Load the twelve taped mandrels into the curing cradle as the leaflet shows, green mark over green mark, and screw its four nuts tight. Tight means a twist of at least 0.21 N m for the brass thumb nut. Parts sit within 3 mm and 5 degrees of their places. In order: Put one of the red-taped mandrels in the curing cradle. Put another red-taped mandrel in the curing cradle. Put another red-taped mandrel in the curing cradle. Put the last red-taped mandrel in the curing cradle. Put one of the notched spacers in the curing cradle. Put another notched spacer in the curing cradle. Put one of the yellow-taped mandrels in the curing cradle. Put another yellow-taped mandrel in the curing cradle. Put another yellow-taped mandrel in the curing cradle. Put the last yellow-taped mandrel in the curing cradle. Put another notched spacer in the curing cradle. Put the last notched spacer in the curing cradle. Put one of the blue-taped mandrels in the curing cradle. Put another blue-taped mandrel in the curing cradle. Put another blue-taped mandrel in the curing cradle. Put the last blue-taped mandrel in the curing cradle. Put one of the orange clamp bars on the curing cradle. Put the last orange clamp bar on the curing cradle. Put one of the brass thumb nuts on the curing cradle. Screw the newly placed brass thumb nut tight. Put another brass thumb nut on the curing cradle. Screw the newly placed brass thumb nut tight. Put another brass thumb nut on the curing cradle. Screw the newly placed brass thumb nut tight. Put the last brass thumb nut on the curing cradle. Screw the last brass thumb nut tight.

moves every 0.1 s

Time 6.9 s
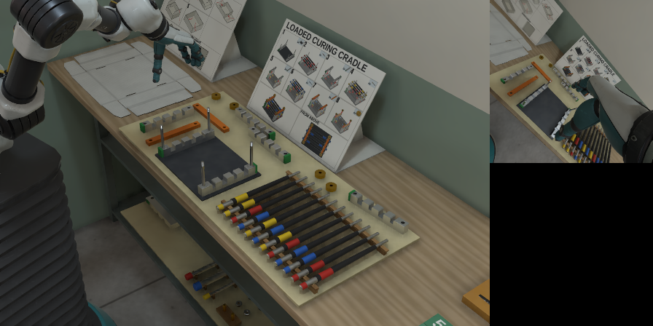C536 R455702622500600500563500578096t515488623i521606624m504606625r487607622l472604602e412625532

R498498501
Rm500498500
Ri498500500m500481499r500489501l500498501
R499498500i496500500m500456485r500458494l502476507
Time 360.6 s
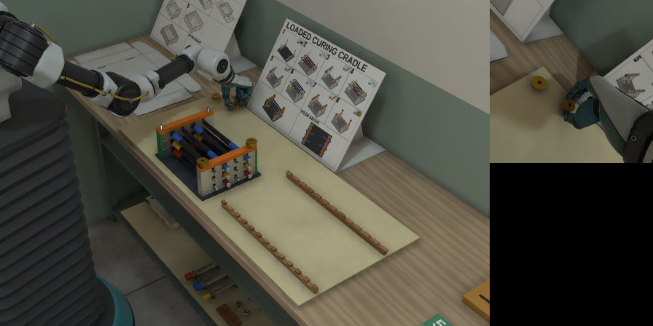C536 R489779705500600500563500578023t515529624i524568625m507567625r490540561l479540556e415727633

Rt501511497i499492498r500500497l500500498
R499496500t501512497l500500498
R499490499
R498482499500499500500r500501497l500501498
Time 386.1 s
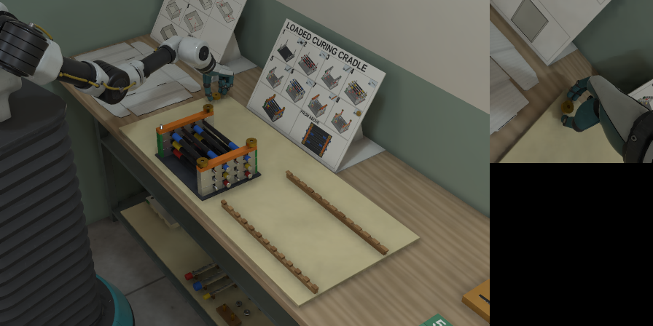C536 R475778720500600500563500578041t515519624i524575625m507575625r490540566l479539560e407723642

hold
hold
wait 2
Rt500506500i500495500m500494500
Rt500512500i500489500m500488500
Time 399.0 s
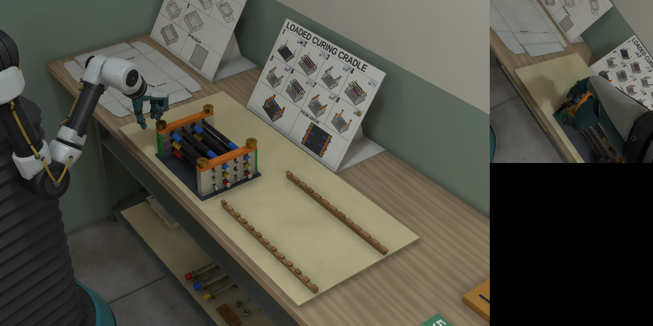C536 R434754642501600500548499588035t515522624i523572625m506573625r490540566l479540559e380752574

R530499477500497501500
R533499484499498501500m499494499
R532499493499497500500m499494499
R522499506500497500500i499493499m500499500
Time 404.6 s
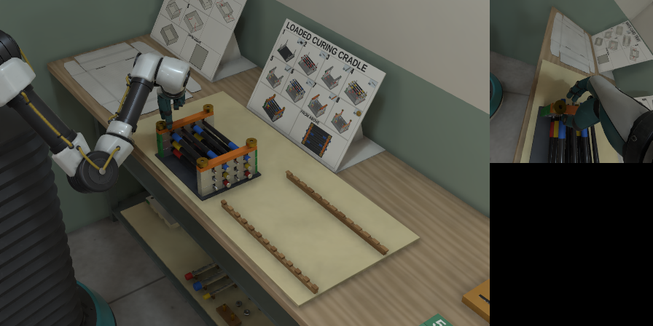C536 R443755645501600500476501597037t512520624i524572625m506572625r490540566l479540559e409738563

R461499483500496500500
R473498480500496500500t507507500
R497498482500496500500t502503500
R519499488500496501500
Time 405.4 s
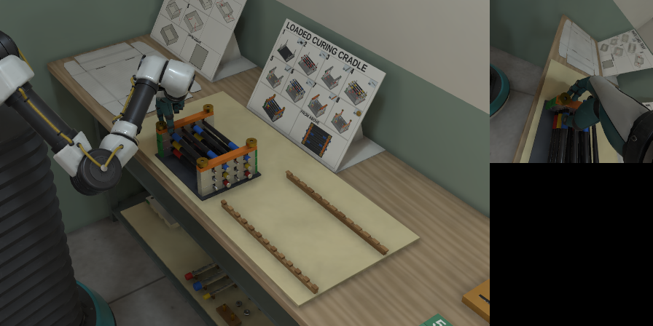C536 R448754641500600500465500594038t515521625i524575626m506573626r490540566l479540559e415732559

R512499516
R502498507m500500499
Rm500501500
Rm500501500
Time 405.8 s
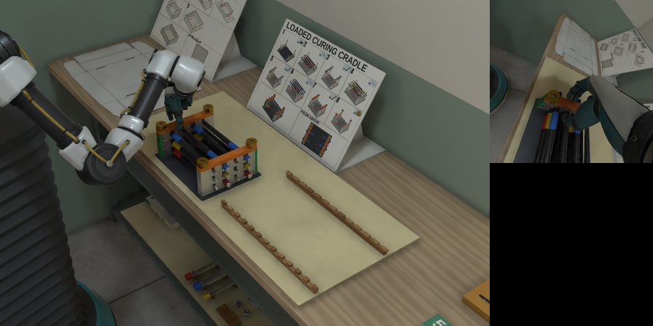C536 R451755645500600499464501593036t515521625i523572625m506572625r490540566l479540559e415735567

hold
hold
R487498504501498500500
R473498505501497500500
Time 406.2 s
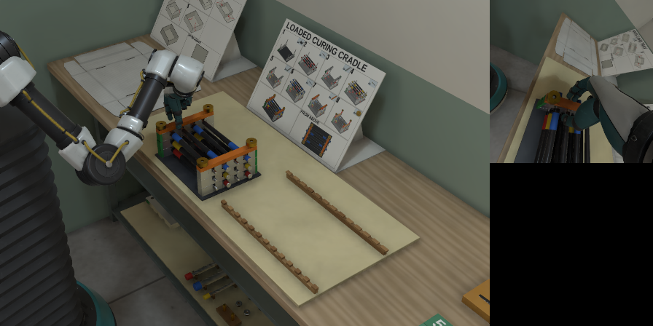C536 R449755645500600500463500593036t515521625i523572625m506573625r490540566l479540559e414735567

R461498497500496500500
R458499486500496500500
R464499477500496501500
R476498476500496501500t507508500
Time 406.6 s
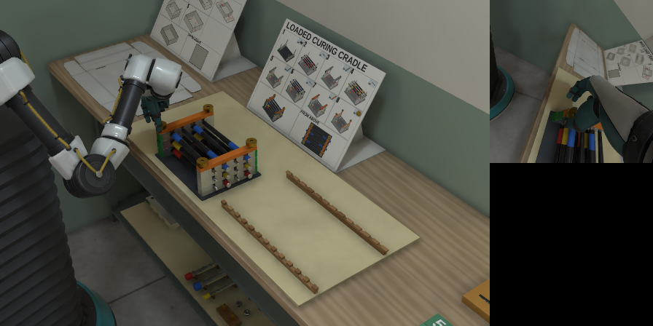C536 R435755641501600500458500591038t513519625i523572625m506573625r490540566l479540559e409736557

R500498482500496501500t502503500
R521499492500496501500
R537500507500497500500
R540500518500497500500
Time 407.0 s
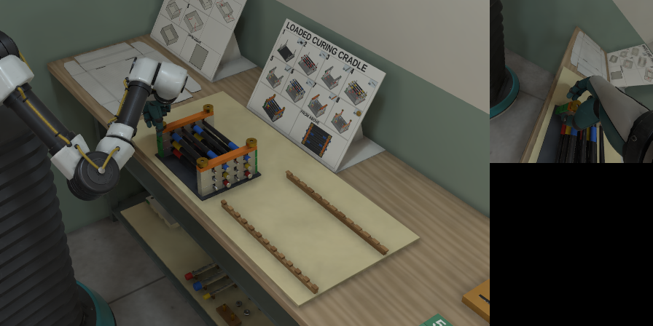C536 R440754637500600501453499588038t515522625i523572625m508579626r490540566l479540559e415730553

R531500524500497499500m499493499
R515499522499497499500m500495499
R495498510i499496500m500499500
R482497496500499500500i500499500
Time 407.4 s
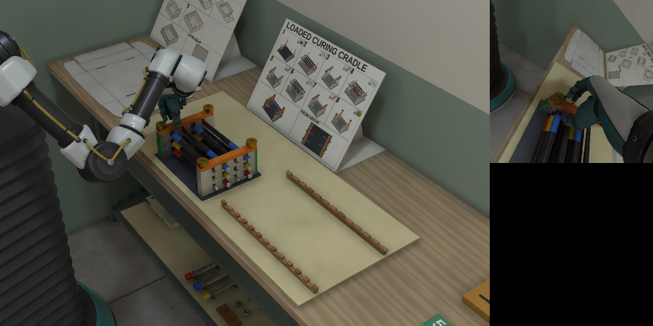C536 R447755645500600500449500586035t515522625i523572625m506572625r490540566l479540559e415735569

R479499489
R484500491
R491501497
R496500500
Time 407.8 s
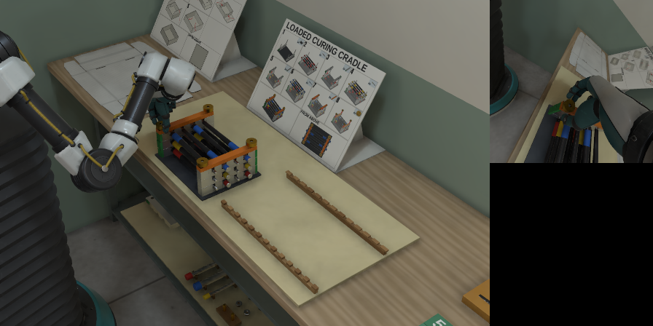C536 R441755641500600500449500586035t515522625i524572625m506572625r490540566l479540559e413735562

hold
hold
hold
Rt500506500i500495500m500495500
hold
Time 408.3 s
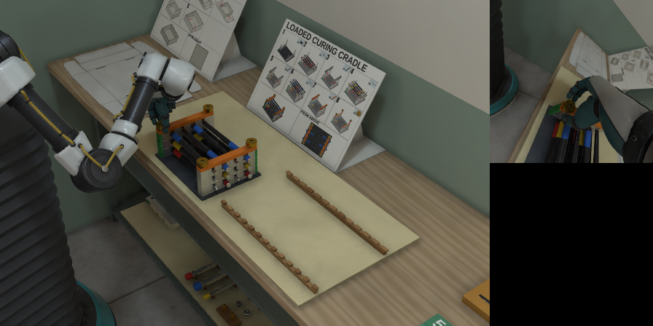C536 R441755641500600500449499586033t515523625i524571625m506571625r490540566l479540559e413735561

Rt500506500i500495500m500495500
Rt500501500i500495500m500495500
Ri500495500m500495500
Rt500502499i500499500m500499500
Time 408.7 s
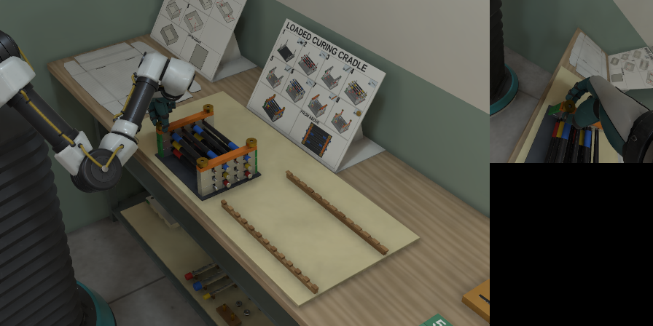C536 R441755641500600500449499586025t515525625i524566626m506565626r490540566l479540559e413735561

Rt501519495i499493498m500494497r500500499l500500499
Rt503534488i498486495m499487494r500500497l500500497
R499498500500502499500t505543480i497480492m499481491
R499498501500514499500t506541480r500500497
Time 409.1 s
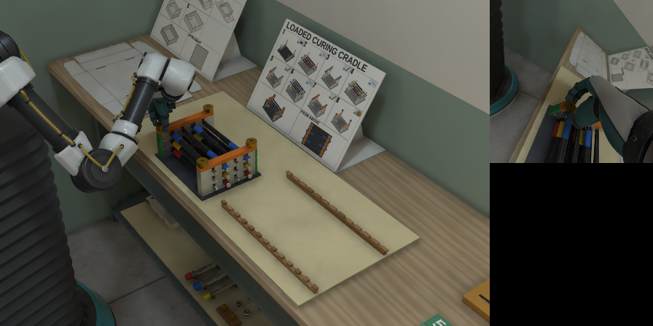C536 R441755641500600500450500586021t514529624i524565625m506565625r490540563l479540557e413735561

R499498501500526500500t506541480i497479492m499480490r500500497l501501498
R499498501500533500500l501501498
R499498501500534500500r500500497l501501498
R498498502500528500500t509540480i494479492m501481491l500500498
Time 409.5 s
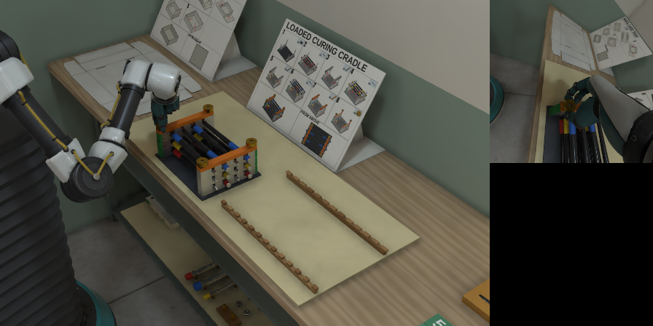C536 R441755641500600500488500599018t510530624i527564625m503563624r490540560l479541555e408736554

R499498502500522500500r500501497l500500498
R499498502500518499500
R499498502500517499500t514540481r500501498l500501498
R499498501500513500500
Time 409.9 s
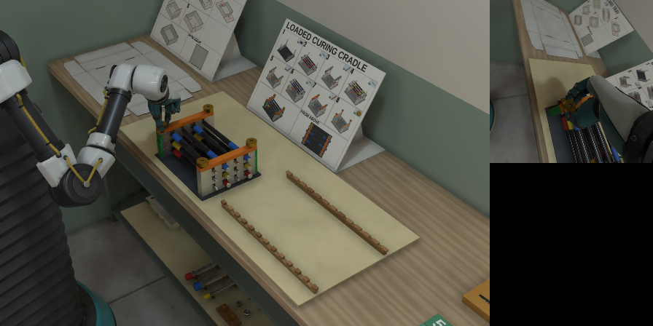C536 R441755641500600500516500599018t508530624i524564625m503563624r490541557l479541552e401741556

R499498501500509500500t515540480i496479491m502482492r500501499
R499498501500506500500
R499499501500499500500
Rt517541480i497478491r499501499
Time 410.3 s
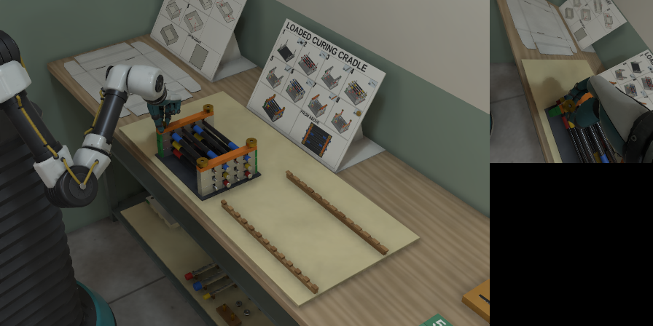C536 R441755641500600501523499597019t509530624i523564625m506563625r490542557l478542551e399742557

hold
hold
hold
R498499501500505500500
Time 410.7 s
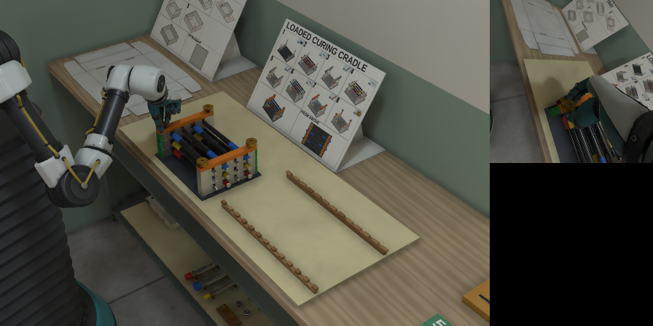C536 R441755641500600501521499598019t510529624i523565625m506563625r490543556l478542551e400742556

R498499501500509500500t517541479
R498499501500512500500
R498499501500511500500
R498499501500508500500
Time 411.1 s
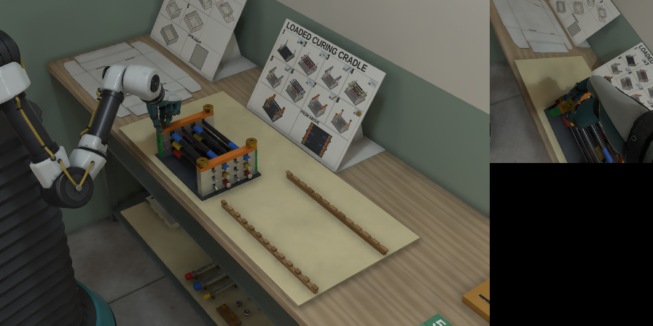C536 R441755641500600501535499594020t514529624i523565625m506563625r490543556l478542551e395745560

R498499501
hold
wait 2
Rt506523492i499488496m500490496
Rt499500500i500499500m500499500
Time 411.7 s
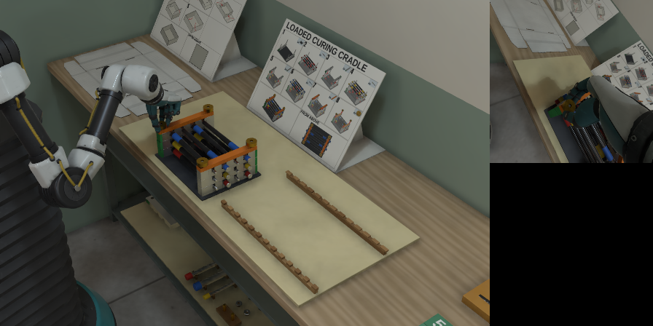C536 R441755641500600501536499593021t515528625i524565625m506564625r490543556l478542551e394746560

Rt500498500i500502500m500502500
Rt501496500i499504500m500504500
Rt501492500i499508500m500508500r500499502l500499502
Rt501493499i500509500m500508500r501497503l500498504
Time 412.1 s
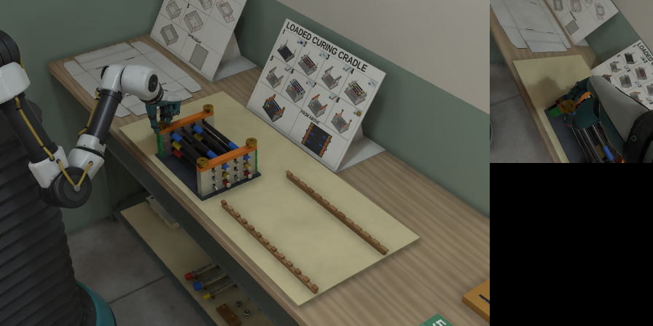C536 R441755641500600501536499593033t515522625i523571625m506569625r490542557l478541552e394746561

Rt500497500i501503500m500508500r500498506l500499503
Rt500501500i501499500m501505500r500499504l501498503
Rt500503500r500500503l501498503
Rr500500502l501499503
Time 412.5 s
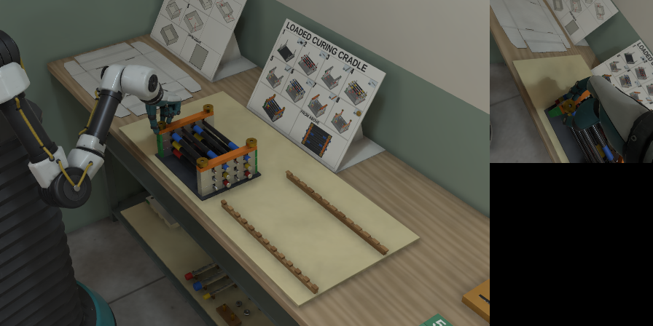C536 R441755641500600501537499593037t516522624i524572625m507575625r490540563l479538557e394746561

Ri500499500r500500502
Rm500500501r500500502
Rm500499501r500500502l500500502
R499495501t499487500i500514500m500514500r500500502
R499489500t499482500i500518500m500522499
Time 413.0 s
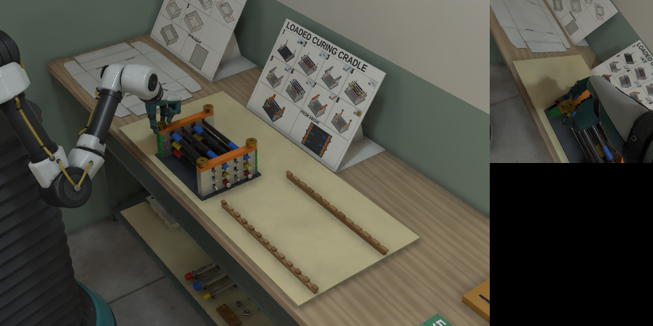C536 R441754641500600501537499593049t515516625i524578626m507582626r490540565l478538559e394746561

R499479501t500484500m499516499
R499469501499500500500m499503500
R499460501
R499454501m500496500
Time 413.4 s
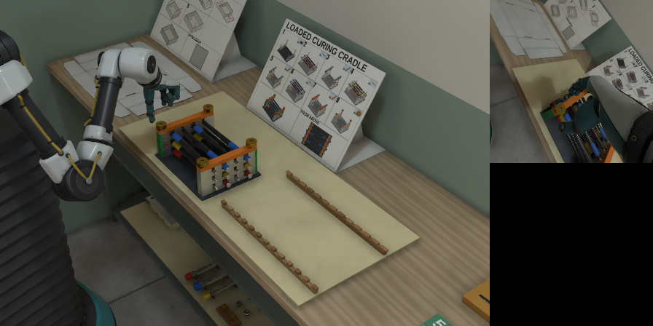C536 R441741641500600500537500593071t515504624i524589625m506591625r490540566l478539560e402743562

R499451501
R499452501
R499460501499500500500
R499468501
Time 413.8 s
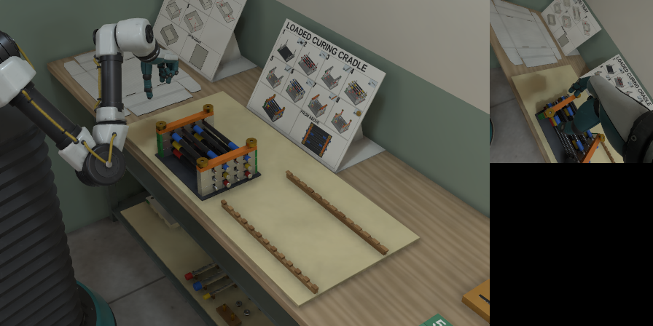C536 R441724641500600500537500593070t515504624i524589625m506589625r490540566l478539560e415734566

R498479502
R499489501
hold
hold
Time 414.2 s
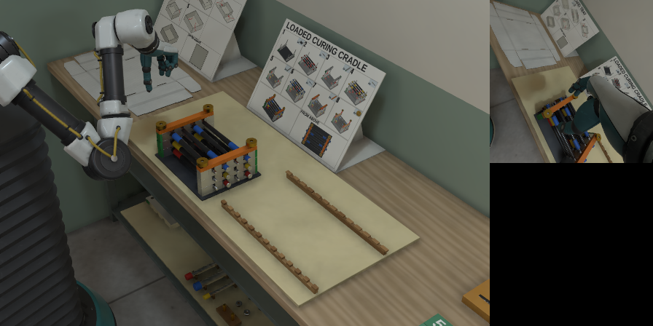C536 R441720641500600500537500593070t515504624i524589625m506589625r490540566l478539560e418732568

hold
hold
R498499502
hold
R498498502
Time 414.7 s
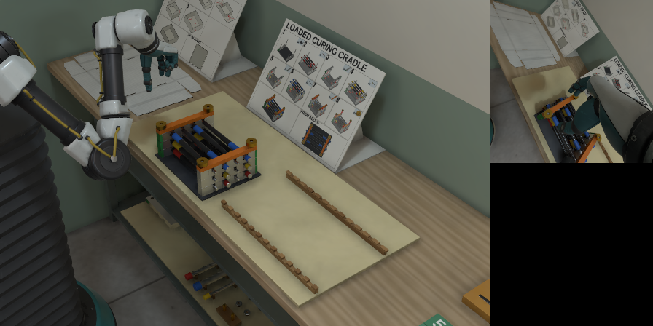C536 R441720641500600500537500593070t515504624i524589625m506589625r490540566l478539560e418732569

R498498502
hold
hold
hold
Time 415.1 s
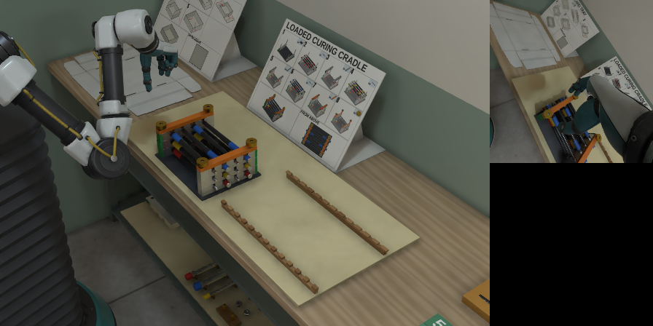C536 R441720641500600500537500593070t515504624i524589625m506589625r490540566l478539560e418732570

hold
hold
hold
hold
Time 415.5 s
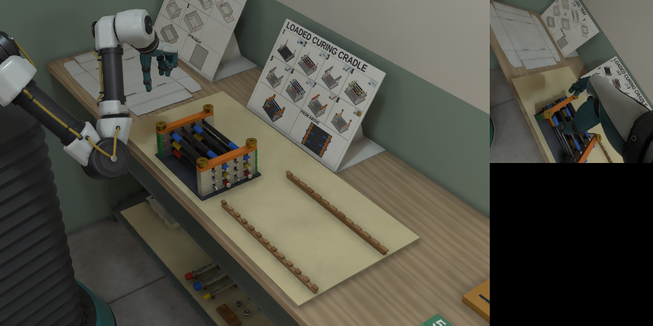C536 R441720641500600500537500593070t515504624i524589625m506589625r490540566l478539560e418732570

hold
hold
hold
hold
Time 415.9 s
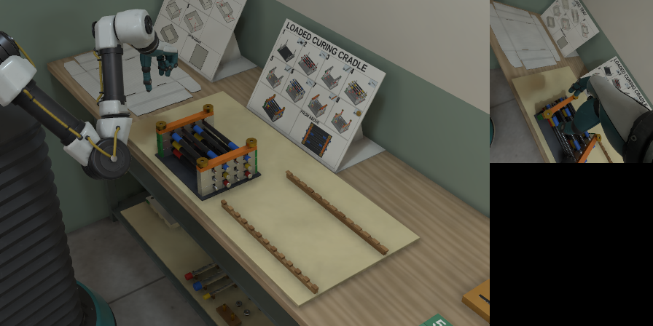C536 R441720641500600500537500593070t515504624i524589625m506589625r490540566l478539560e418732570

done
